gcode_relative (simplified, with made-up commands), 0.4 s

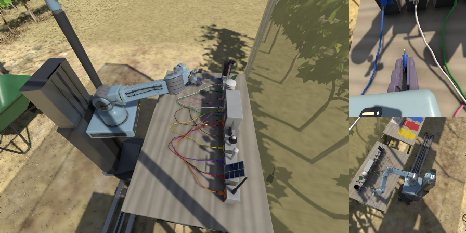R 644 308 38, 78 0 -63, 0 -100 0, 10. Camera 492 -643 812, -4 63 -77, 100 0 -6

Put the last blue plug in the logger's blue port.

G91 G1 X18.8 Y-76.5 Z30.7 A0.0 B-0.1 C-2.9 S0.0
